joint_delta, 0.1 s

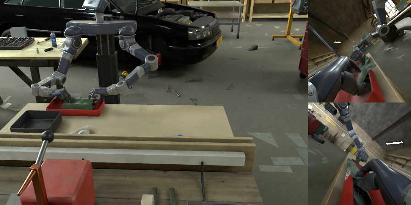R joints 40 35 -33 61 96 -100 -92, 485 -156 867, 4 65 -76, 1 76 65, 0, tips 16 37 126, 23 52 126, 9 51 127, -9 41 58, -21 40 52. L joints 40 71 -106 71 -20 51 71, 489 10 878, 4 -59 -81, 8 81 -58, 21, tips 15 -21 125, 15 -73 125, 7 -43 74, -10 -40 66, -21 -39 60. Torso joints 559. Base. Camera 2356 537 1744, -90 -5 -43, -5 100 -1

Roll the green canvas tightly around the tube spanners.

Rt501529488i497488495m495486492r499501499l500500499 L494486506484505507492500i500500500m499500500r500500500l500500500 B500500500
